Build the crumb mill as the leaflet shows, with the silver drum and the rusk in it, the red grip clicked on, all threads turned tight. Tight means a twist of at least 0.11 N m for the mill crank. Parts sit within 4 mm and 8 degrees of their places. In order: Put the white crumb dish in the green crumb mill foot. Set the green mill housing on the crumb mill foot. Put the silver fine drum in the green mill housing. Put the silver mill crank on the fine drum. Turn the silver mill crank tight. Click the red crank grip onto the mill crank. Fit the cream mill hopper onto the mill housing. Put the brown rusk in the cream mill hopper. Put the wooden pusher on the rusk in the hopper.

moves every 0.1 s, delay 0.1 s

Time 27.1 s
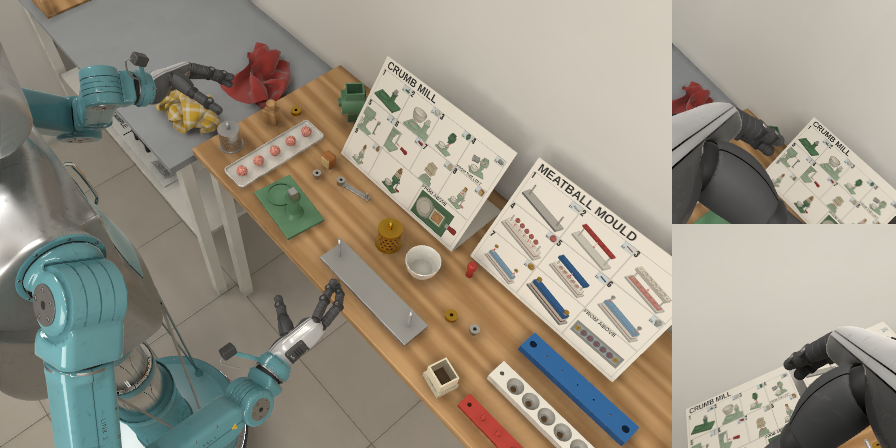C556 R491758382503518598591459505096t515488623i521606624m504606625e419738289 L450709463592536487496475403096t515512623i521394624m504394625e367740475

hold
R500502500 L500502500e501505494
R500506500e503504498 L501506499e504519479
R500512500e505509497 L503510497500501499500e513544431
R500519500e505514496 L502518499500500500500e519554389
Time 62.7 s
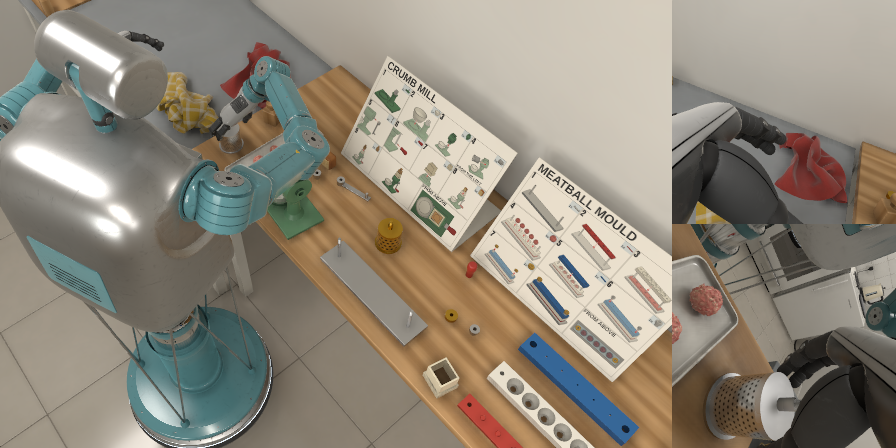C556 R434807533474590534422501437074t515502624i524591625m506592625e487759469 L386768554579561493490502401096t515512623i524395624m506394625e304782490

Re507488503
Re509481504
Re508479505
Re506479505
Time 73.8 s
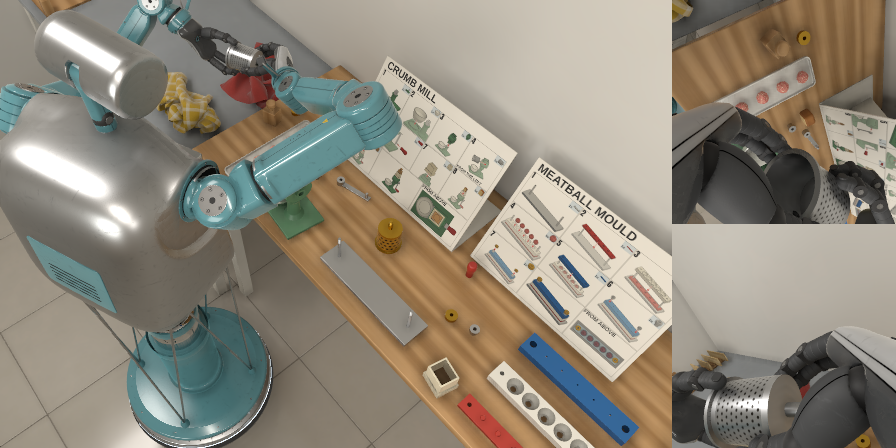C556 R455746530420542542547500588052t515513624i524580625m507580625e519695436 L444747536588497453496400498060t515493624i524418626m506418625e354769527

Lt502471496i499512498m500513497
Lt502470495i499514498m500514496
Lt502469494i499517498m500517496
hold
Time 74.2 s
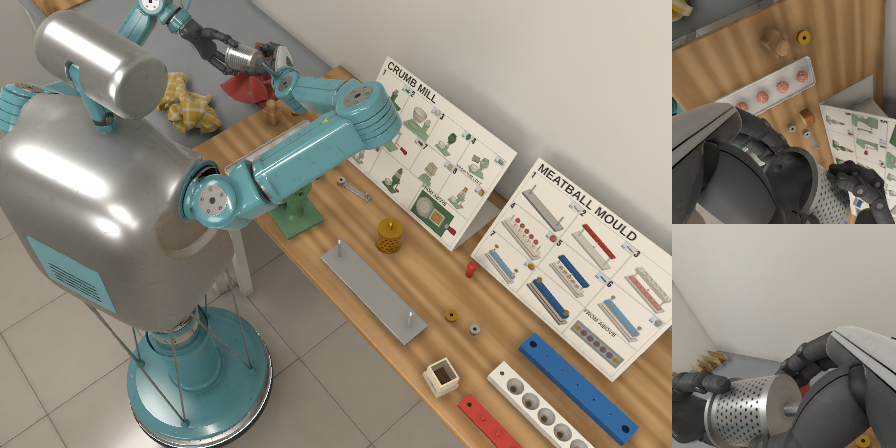C556 R455746530420542542547500588052t515513624i524580625m507580625e519695436 L444747536588497452496400498053t515488624i524419625m506420625e354769527

hold
Lm500517496
Rt502524496i499488499m499489498
Rt501508500i500496500m500496500
Rt500499500i500501500m500501500
Rt500499500i500501500
Rt500499500i500502500m500502500
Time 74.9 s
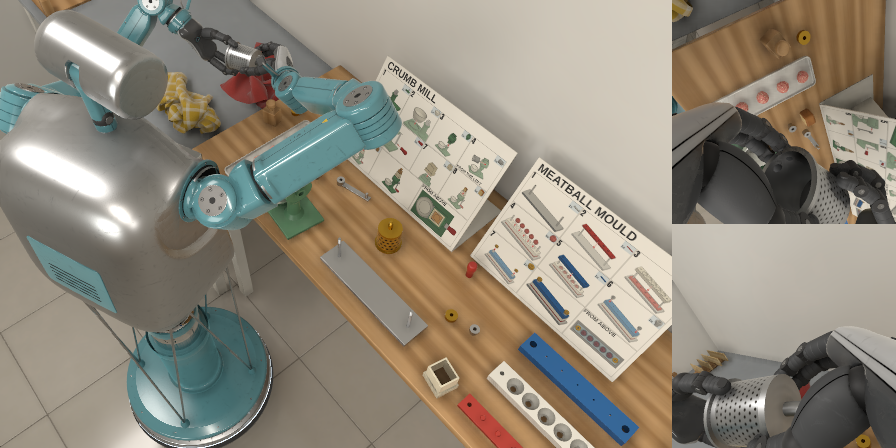C556 R455746530420542542547500588056t515511624i525582626m506582626e519695436 L444747536588497452496400498053t515487624i525419625m506420625e354768527

Rt500498500i500502500m500502500
Rt500494500i499505500m500505500
Rt500492500i499508500m500508500
Rt500495500 Lt503472494
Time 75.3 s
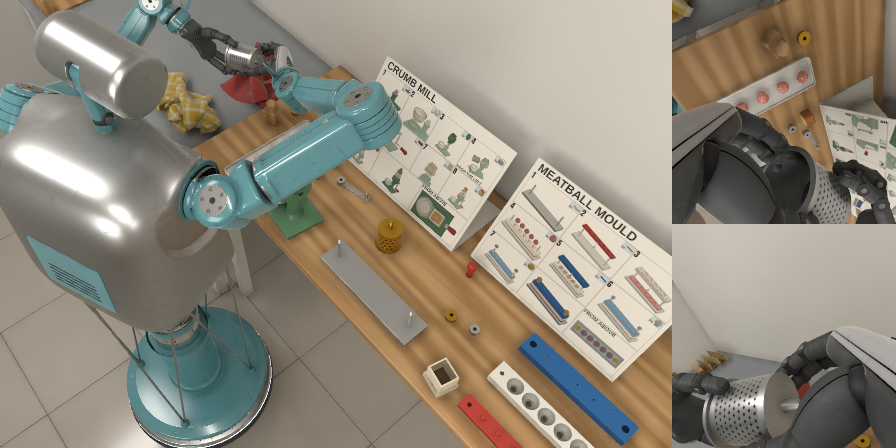C556 R455746530420542542547500588067t515505625i524588626m507587626e519695436 L444747536588497453496400498053t515487624i525420625m506420625e354769527

Ri500502500m500502500
R501500500t500497500i500503500m500503500
R507499496m500503500e500495494
R515498492e502494486
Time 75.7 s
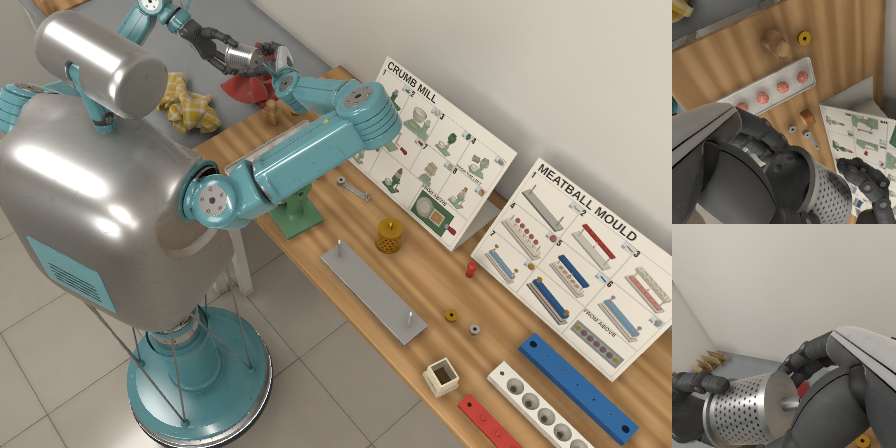C556 R457746529420542542547500588076t515501625i524592626m507592626e519694435 L444747536588497453496400498053t516487624i525420625m506420625e354769527

R520496488t500499500e507499478
R523496487e510506474
R521496488e509507476
R516498491
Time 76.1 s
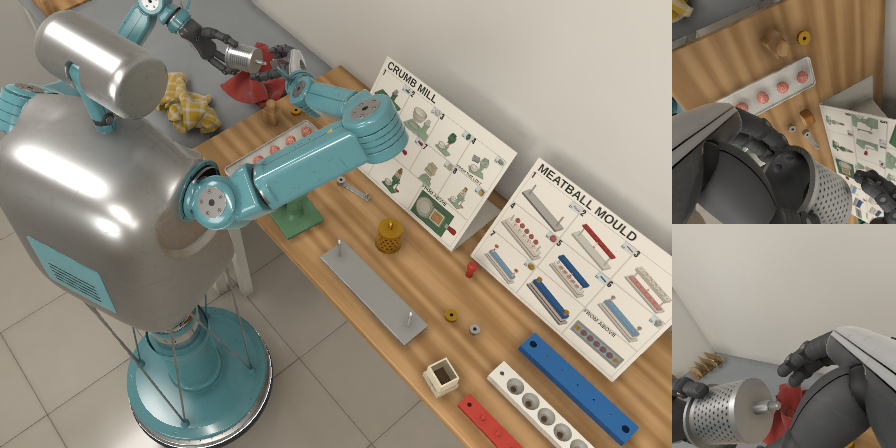C556 R465745524420542543547500588077t515500625i524593626m507593626e522695425 L444747536588497453496400498053t516487624i525419625m506420625e354769527

R509498495
hold
hold
hold
R502504499501496498500t500505500i500496500m500495500
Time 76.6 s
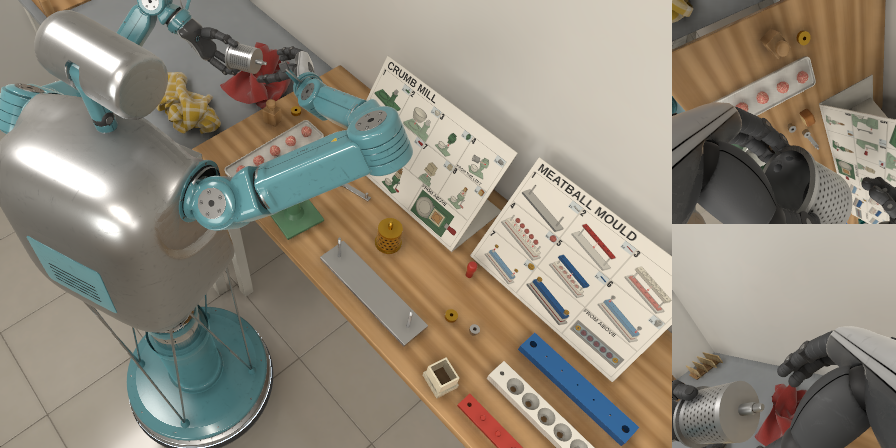C556 R468744523420542542547500588078t515500625i524593626m507593626e523696422 L444747536588497453496400498053t516487624i525420625m506420625e354769527

R504508498503492496500t500511500i500491500m500489500
R508512497506488495500t500511500i500490500m500488500
R510514496507486493500t500511500i500490500m500488500
R513516495507485492500t500510500i500490500m500495500
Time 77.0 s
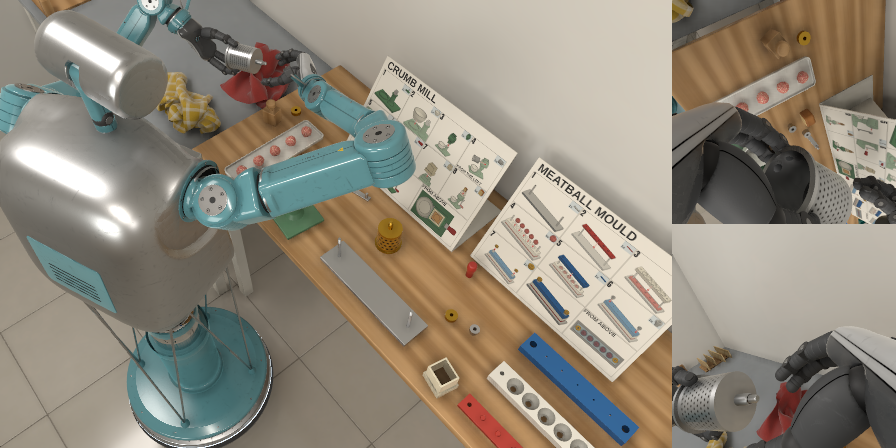C556 R469748522418545534535493593057t515511625i524583626m507581626e529712419 L444747536588497453496400498053t516487624i525420625m506420625e354769527

R513516495507484492500t500503500i500496500m500495500
R513517495508484492500t500502500i500496500
R511516495509484492500i500497499m500498499
R510516495508483493500t500507499i500494499m500496499
